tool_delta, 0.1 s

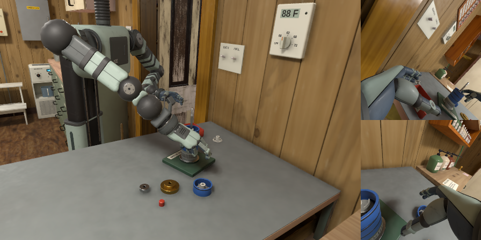R 60 361 658, 28 86 42, 84 0 -55, 80, tips 13 -7 104, 20 86 105, 6 86 105, -8 34 55. L -26 337 1111, 8 3 -100, -100 1 -8, 80, tips 12 7 104, 18 -86 105, 3 -85 105, -10 -86 102. Base. Camera 470, 2 37 93, 100 -4 0

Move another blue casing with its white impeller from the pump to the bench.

R536470487508500487499t500500500i500499500m500500500r500500500 L500500500500500500499t500500500i500501500m500499500r500500500 B500500500
